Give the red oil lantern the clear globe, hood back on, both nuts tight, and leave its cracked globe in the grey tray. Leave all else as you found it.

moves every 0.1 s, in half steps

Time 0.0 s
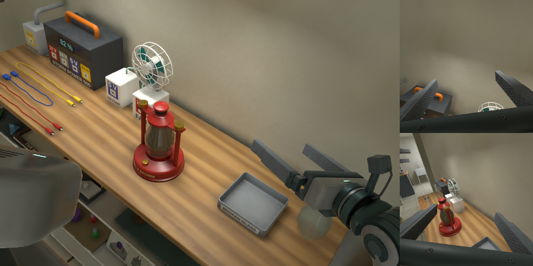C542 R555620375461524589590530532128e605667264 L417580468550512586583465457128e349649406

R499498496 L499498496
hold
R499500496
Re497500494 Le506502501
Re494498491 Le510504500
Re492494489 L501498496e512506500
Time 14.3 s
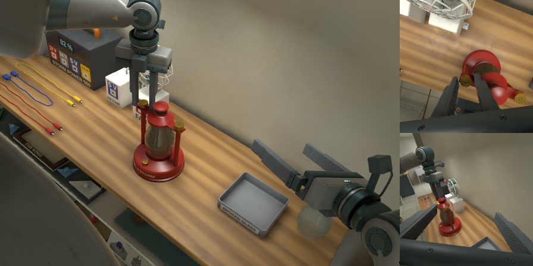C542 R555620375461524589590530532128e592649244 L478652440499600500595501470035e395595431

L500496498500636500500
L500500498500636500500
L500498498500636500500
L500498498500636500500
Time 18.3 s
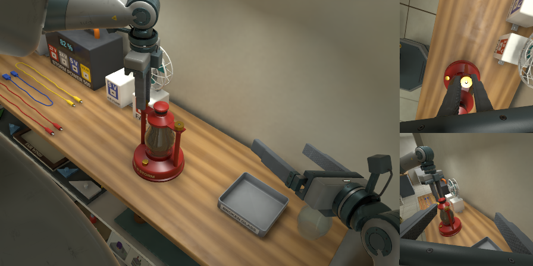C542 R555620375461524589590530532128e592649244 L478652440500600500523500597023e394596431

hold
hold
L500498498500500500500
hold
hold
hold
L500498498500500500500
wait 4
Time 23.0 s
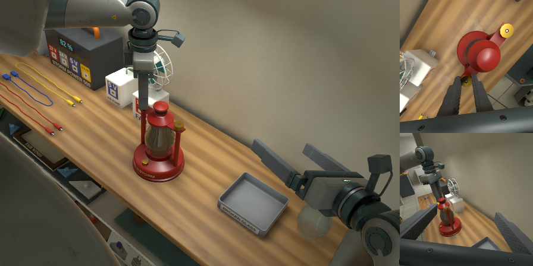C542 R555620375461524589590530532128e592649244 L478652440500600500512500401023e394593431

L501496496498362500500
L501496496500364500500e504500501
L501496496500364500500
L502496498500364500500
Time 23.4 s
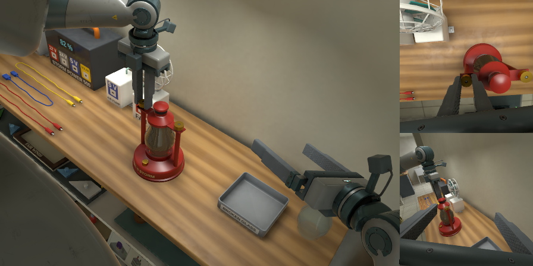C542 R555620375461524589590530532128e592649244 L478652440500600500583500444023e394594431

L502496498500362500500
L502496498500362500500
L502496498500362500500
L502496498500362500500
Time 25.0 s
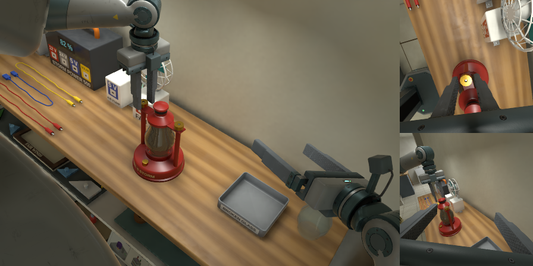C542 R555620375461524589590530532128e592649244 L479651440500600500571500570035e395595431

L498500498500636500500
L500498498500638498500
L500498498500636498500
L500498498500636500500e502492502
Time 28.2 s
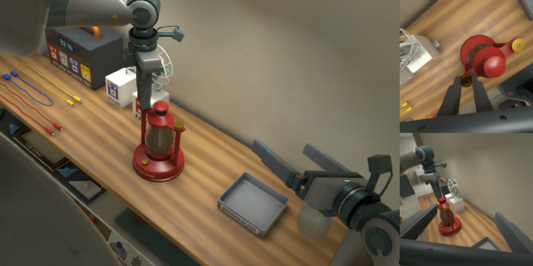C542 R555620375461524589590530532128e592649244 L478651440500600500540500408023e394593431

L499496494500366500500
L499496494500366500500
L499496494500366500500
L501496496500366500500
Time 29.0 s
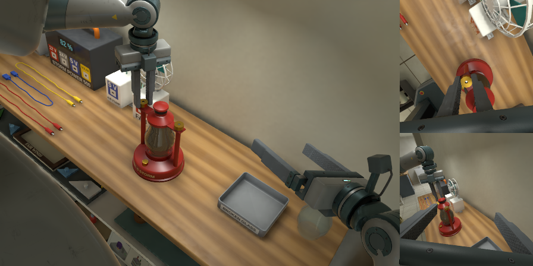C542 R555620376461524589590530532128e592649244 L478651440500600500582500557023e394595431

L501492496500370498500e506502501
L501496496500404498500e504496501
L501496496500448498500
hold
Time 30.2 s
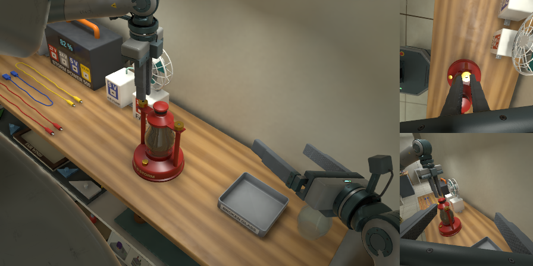C542 R555620375461524589590530532128e592649244 L478644440500600500535500594016e395592431

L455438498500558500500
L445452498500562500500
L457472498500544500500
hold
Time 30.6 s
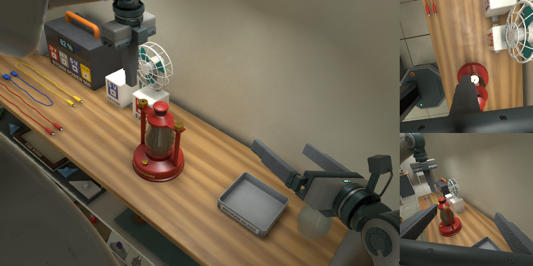C542 R555620375460524589590530532128e592649244 L470635440501600500564499577000e388588430

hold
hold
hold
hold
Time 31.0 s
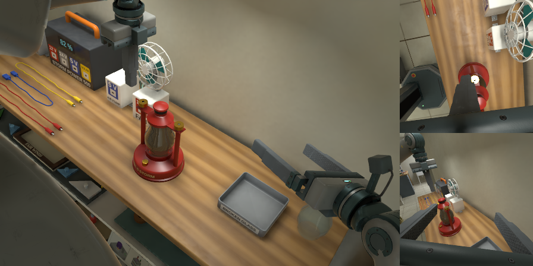C542 R555620375461524589590530532128e592649244 L470635440500600500565500576000e388588430

L502502498500506500537
L507508497500512500500
L516520497500524500500
L524528498500534500500
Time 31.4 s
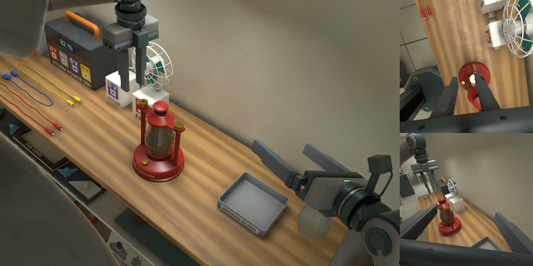C542 R555620375461524589590530532128e592649244 L472638440500600500572500569037e389589430

L528536499502540500500
L528540499502542500500
L524542498500538500500
L518540499500528500500
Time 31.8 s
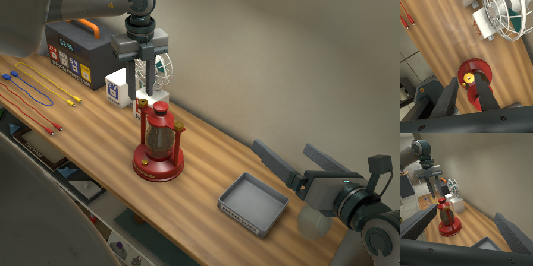C542 R555620375461524589590530532128e592649244 L477645440500600500587500549037e393592431

L510536498500516500500
L504530497
L502520498
L502512498
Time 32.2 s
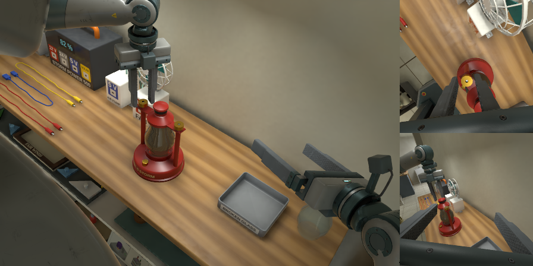C542 R555620375461524589590530532128e592649244 L478651440500600500589500545037e394595431

hold
hold
hold
L498498498502500500463
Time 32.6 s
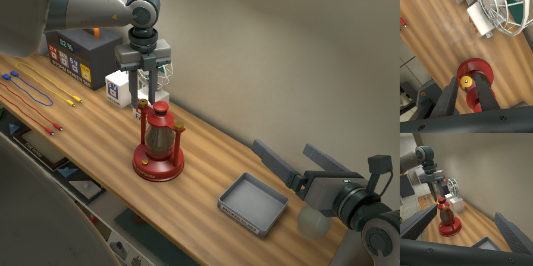C542 R555620375461524589590530532128e592649244 L478651440500600500589500545037e394596431

hold
hold
L500498498500500500500
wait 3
L498496498
hold
L498494498
L498492498
hold
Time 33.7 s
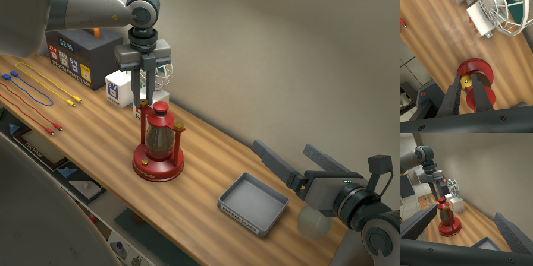C542 R555620375461524589590530532128e592649244 L478651440500600500589500545023e394596431

hold
L500492498500454500500
L499496496500408500500
L499500496500374500500
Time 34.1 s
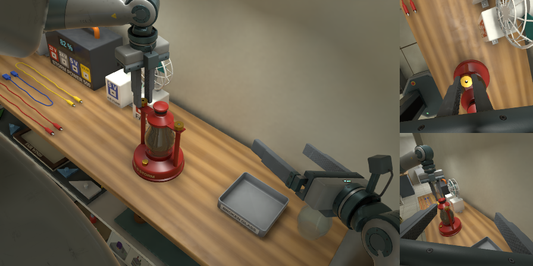C542 R555620375461524589590530532128e592649244 L478650440500600500569500572023e394596431

L500500498500370500500e506502501
L500498498500402500500
L500496498500448500500
hold
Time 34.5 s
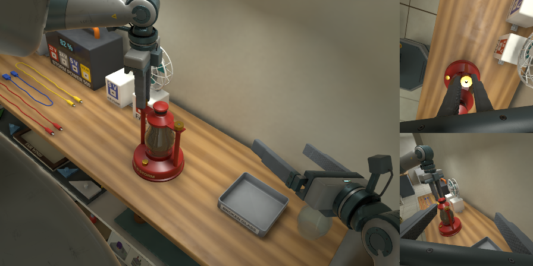C542 R555620375461524589590530532128e592649244 L478651440500600500523500597023e394596431

hold
hold
L500492498
L498484498
L498470498500502500500
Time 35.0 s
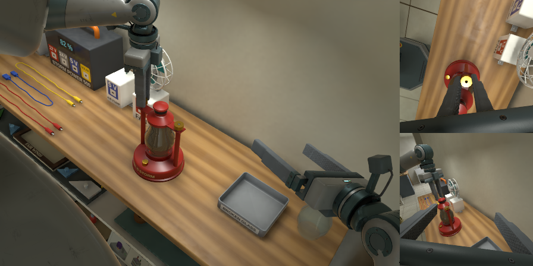C542 R555620375461524589590530532128e592649244 L478650440500600500522500597023e394595431

L497458496500508500500
L491446498500524500500
L481440497500544500500
L459450498500570500500
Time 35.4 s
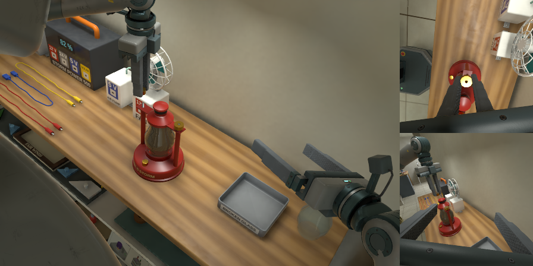C542 R555620375461524589590530532128e592649244 L476640440500600500540500592023e394592431

L440474497500590500500
L426514498500606500500
L422554498500616500500
L431588499500620500500
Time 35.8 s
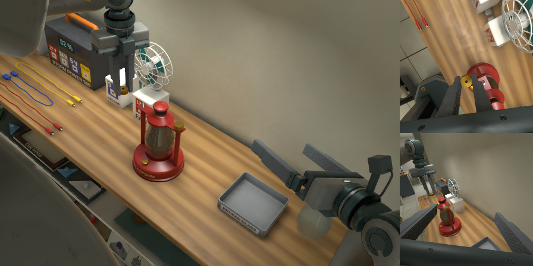C542 R555620375460524589590530532128e592649244 L465642440500600500583500556023e382592428

L445610498500622500500e440526475
L457622498500622500500e453524478
L465626498502618500500e464528480
L467628498502606498500
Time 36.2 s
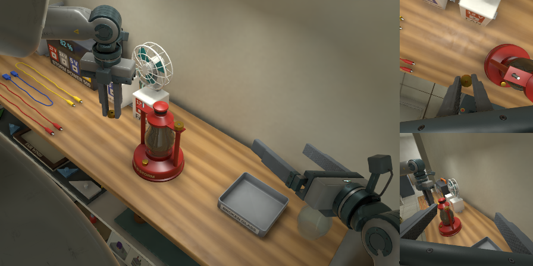C542 R555620375461524589590530532128e592649244 L456663440500600500599500485023e373596424

L467628498502588498500
L469624498500564500500
L475614497500540500500
L481592497500520500500
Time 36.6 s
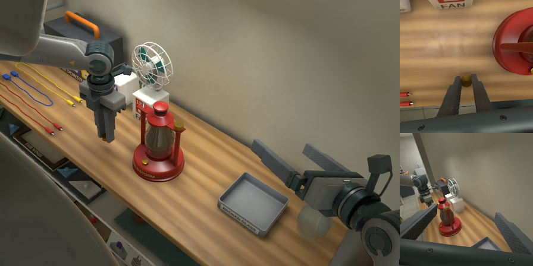C542 R555620375461524589590530532128e592649244 L450689440500600499582499442023e369603421

L487570496502508500500
L491542498
L495522497
L500508498
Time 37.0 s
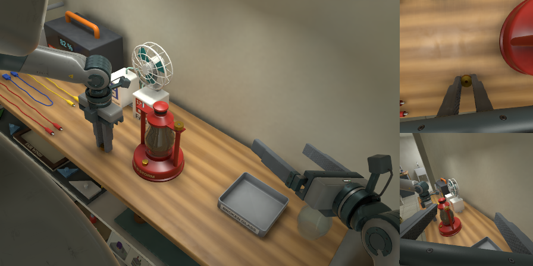C542 R555620375461524589590530532128e592649244 L449696440500600500580500441023e369606420

hold
hold
hold
L500498498
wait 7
L500498498500500500517
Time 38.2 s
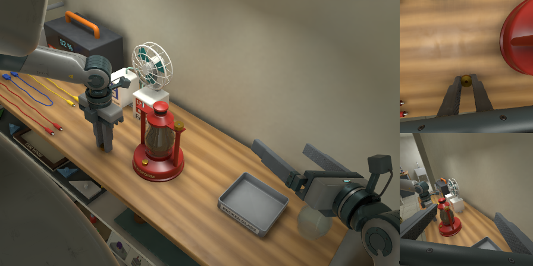C542 R555620375461524589590530532128e592649244 L449696440500600500581500441023e369606420

hold
hold
hold
L500496498
L502488498500502500500
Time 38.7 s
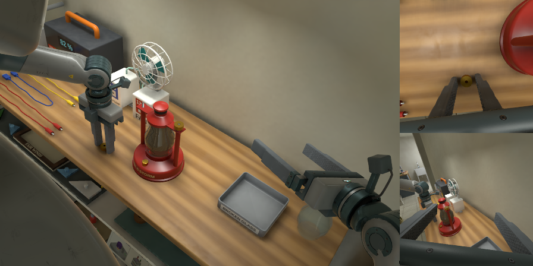C542 R555620375461524589590530532128e592649244 L449697440500600500581500441040e369606420

L502478498500506500500
L506456497500520500500
L507434495500538500500
L515408493500564500500
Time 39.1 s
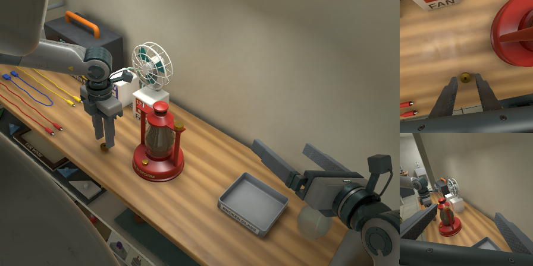C542 R555620375461524589590530532128e592649244 L450690440500600500573500432040e369604420

L522388490500586500500
L530378488500604500500
L532374484500614500497
L535372483498618500500
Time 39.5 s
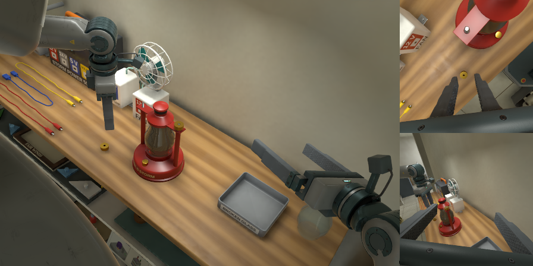C542 R555620375461524589590530532128e592649244 L454669438501600500523500403037e370598422

L537372483498620500500e539460523
L543376482498620500500e548462526
L549384479500620500500e560462527
L562400474500620500500
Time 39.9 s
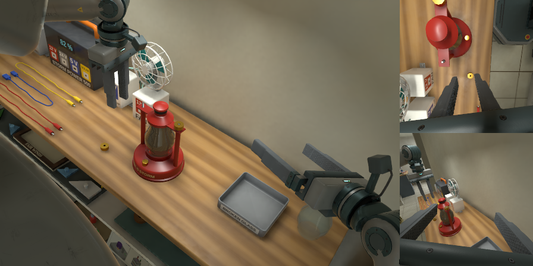C542 R555620375461524589590530532128e592649244 L463645435500600500442500418037e378591426

L578420469500620502500
L595446464500620502500
L608468457500620500500e621484528
L617486453500620500500e618478523
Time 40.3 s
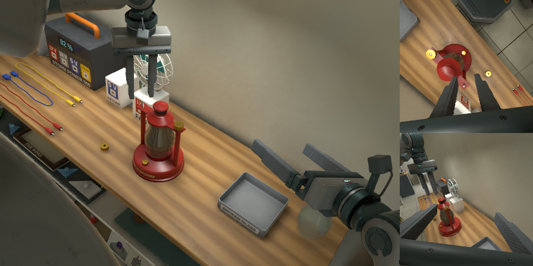C542 R555620376461524589590530532128e592649244 L480636428499600500402499480037e395588432

L617494453500618500500e621478518
Re500500502 L606500458500608500500
L589506465500592500500
L565502476500570498500
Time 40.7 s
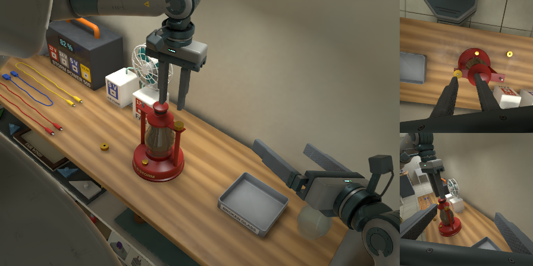C542 R555620375461524589590530532128e592649244 L499636422498600500410499543037e416584434

L541506482500546498500
L519502490500524498500
hold
hold
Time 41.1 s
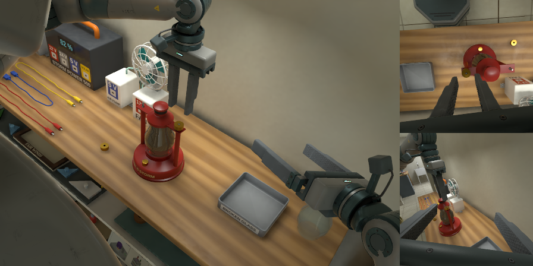C542 R555620375461524589590530532128e592649244 L503637420499600500417499556037e421585434

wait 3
L498500498
hold
hold
L498498498
hold
hold
L498502498500512500500
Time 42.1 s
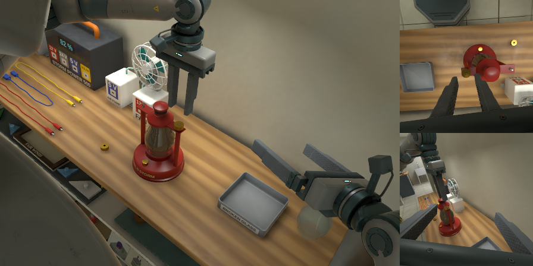C542 R555620375461524589590530532128e592649244 L503637420499600500417500556037e421585434

L498508498500526500500
L498518498500546500500
L498526498500566498500
L500534498500582498500
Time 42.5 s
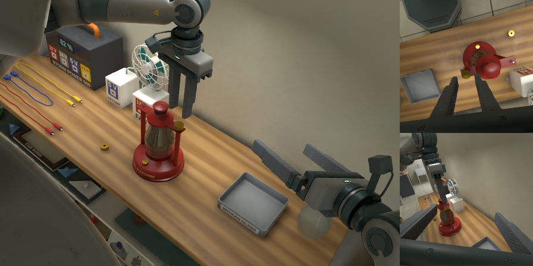C542 R555620375461524589590530532128e592649244 L503640420499600500433500575037e420587434

L500540498500592498500
L500542498502586500500
L498538498502574500500
L498532498502554500500
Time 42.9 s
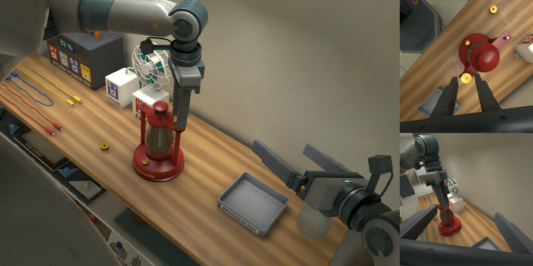C542 R555620375461524589590530532128e592649244 L503647420500600500480500598037e420591433

L498526498500538498500
L500518498500524498500
L498512498500514500500
L500506498
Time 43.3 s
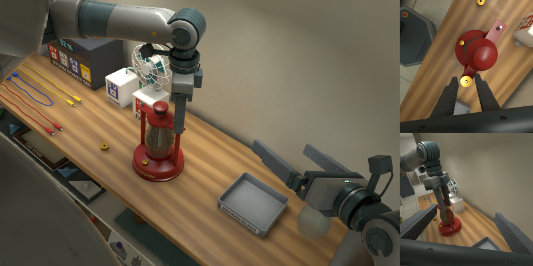C542 R555620375461524589590530532128e592649244 L503652420500600500499500600037e419593433

hold
hold
hold
L498498498500454500463
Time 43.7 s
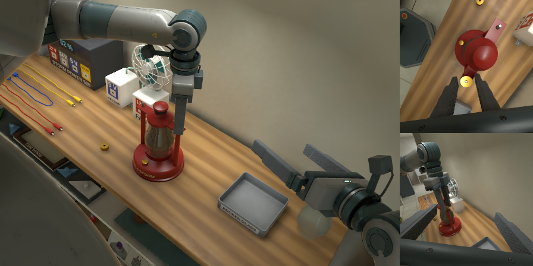C542 R555620375461524589590530532128e592649244 L503652420500600500500500600037e419593433

L498498498500406500500
L498498498500374500500
L498498498500366500500
L498498498500364500500
